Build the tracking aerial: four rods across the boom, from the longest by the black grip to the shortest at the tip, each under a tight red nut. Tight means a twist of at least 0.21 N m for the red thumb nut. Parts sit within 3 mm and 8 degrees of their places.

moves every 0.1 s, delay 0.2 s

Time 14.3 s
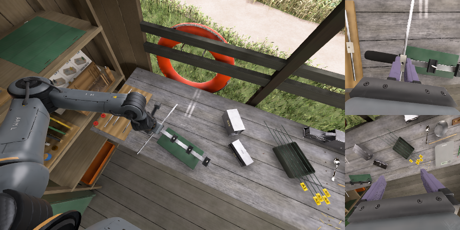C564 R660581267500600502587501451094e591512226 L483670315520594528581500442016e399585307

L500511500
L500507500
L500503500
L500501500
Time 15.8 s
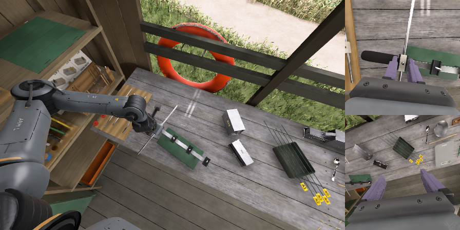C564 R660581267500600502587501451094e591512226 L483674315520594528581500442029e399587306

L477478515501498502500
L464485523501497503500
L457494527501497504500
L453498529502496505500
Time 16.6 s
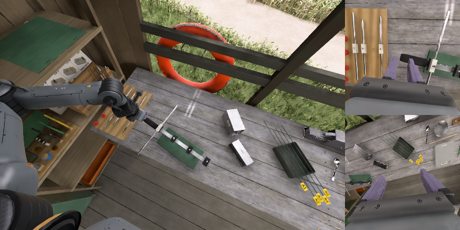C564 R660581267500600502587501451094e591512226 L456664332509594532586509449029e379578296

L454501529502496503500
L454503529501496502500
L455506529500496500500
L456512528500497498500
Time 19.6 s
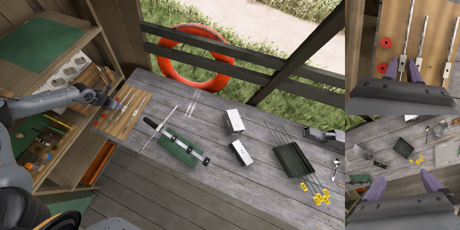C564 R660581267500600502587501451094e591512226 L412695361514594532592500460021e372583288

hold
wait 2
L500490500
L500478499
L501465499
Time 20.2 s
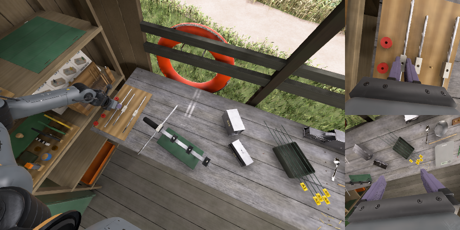C564 R660581267500600502587501451094e591512226 L412695361514594532592500460016e372583288

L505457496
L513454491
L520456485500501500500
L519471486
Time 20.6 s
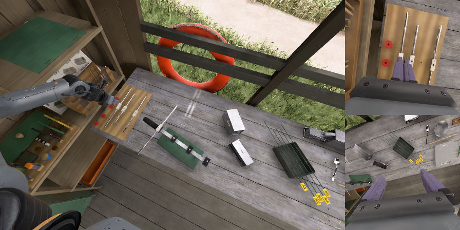C564 R660581267500600502587501451094e591512226 L414676359514593533592500460000e366576283

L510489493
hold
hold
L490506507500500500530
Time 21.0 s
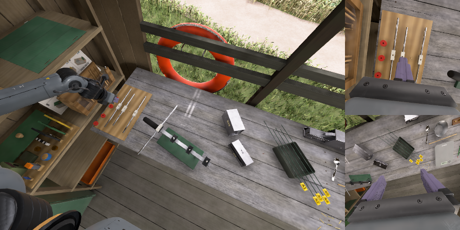C564 R660581267500600502587501451094e591512226 L419669355514593533591500459000e365574281

L481514514
L483528513500499500500
L490538508
L496537503
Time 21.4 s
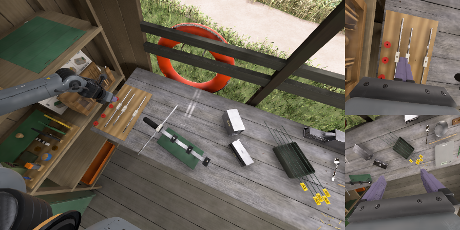C564 R660581267500600502587501451094e591512226 L414673359514593533592500460000e365575282

L498527501500500500500
L499514500
hold
hold
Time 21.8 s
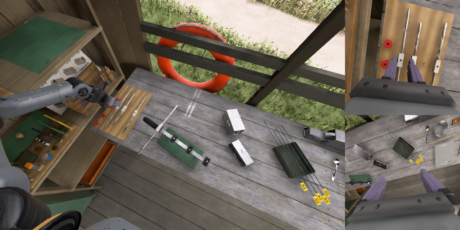C564 R660581267500600502587501451094e591512226 L412687361514594532592500460030e369580286

L500500500
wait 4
L499510502500499500500
L497519503500498500500
L498519501
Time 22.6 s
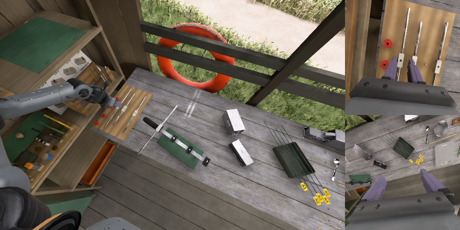C564 R660581267500600502587501451094e591512226 L412688361514593533592500460030e370581286

L499514500
L500508500
hold
hold
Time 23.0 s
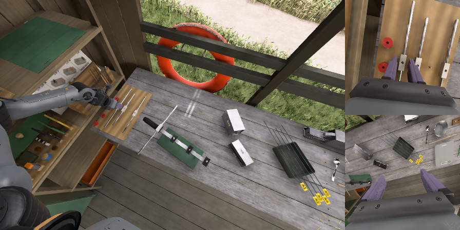C564 R660581267500600502587501451094e591512226 L411695361514594533592500462030e372584288

L500499500500500500470
hold
L500500500
hold
hold
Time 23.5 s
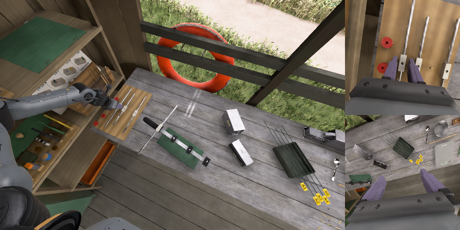C564 R660581267500600502587501451094e591512226 L412695361514593533592500462022e372584288

hold
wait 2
L500490500
L500479500
L501466500
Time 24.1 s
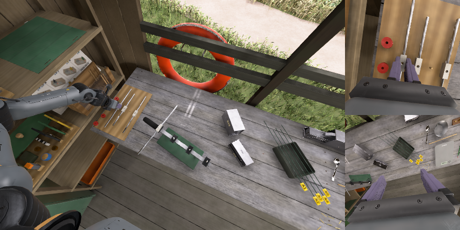C564 R660581267500600502587501451094e591512226 L411695361514594533592500462016e371583287

L505457497
L512453491499501500500
L520454485
L529463478500502500500
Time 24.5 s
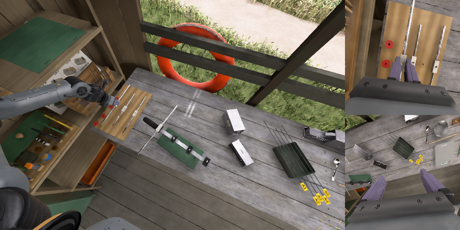C564 R660581267500600502587501451094e591512226 L412681361514593533593500462016e368578284

L537473471500503500500
L541483468499503500500
L543491467499504500500
L544497466500504500500e511501513
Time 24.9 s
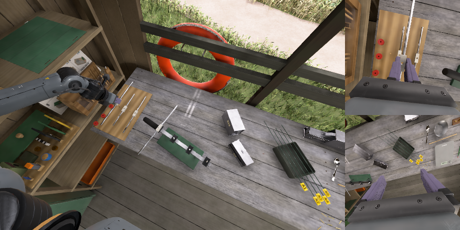C564 R660581267500600502587501451094e591512226 L427664349515593533591500459016e365574281

L544500466500504500500
L544500467500504500500
L544501465499504500500
L544500466500504500500
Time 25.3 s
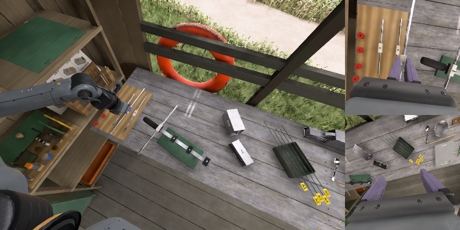C564 R660581267500600502587501451094e591512226 L443662337516593532589500454016e368575285

L544500466500504500500
L544500466499504500500
L543500466499504500500e542509528
L543501466500504500500e549505529
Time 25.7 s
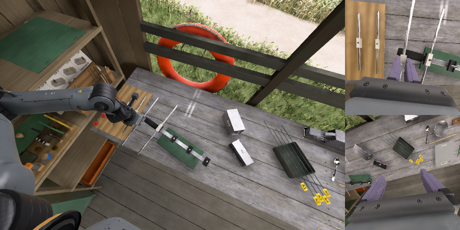C564 R660581267500600502587501451094e591512226 L465663319518594530586500448016e384581299

L544500466500504500500e557497530
L544500466500503500500e567487529
L542500467500502500500e572481524
L534503473e565479515
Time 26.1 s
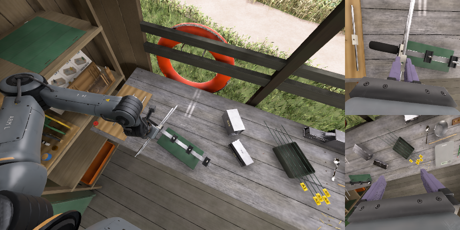C564 R660581267500600502587501451094e591512226 L485663304520594529582500443016e409579312

L524505480e550482508
L512504490e527490502
L504501497
hold
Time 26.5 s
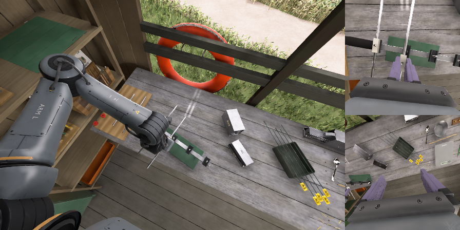C564 R660581267500600502587501451094e591512226 L498664294520594529582500442016e431572316

hold
hold
hold
hold
L506500508
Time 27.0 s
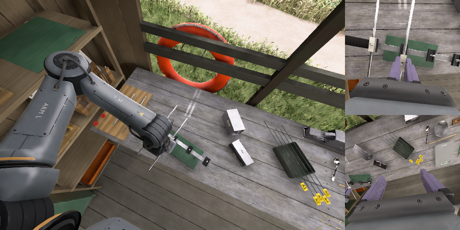C564 R660581267500600502587501451094e591512226 L499664293520594529582500442016e431572316

L512501516500501500500
L513501518
L510501514
L505503507
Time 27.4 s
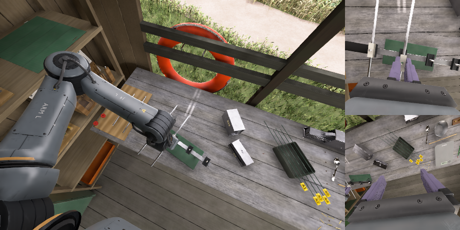C564 R660581267500600502587501451094e591512226 L502665298520594528581500442016e431572316

L502506501
L500506500
L500505500
L500506500
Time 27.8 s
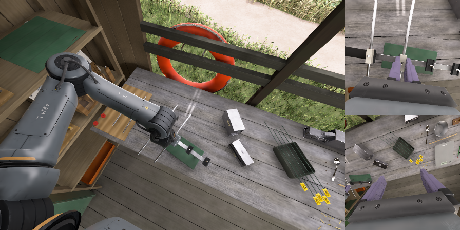C564 R660581267500600502587501451094e591512226 L504667300521594528581500442016e431573316

L500507500
L500505500
hold
hold
